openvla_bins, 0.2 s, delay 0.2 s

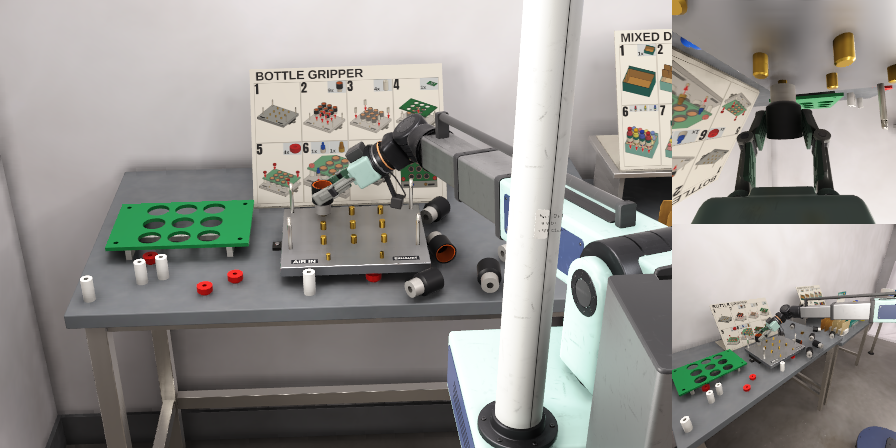R -23 -65 1863, -78 43 46, -24 47 -85, 43. Camera 923, -3 -88 -48

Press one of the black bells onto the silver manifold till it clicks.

128 131 130 128 128 128 84
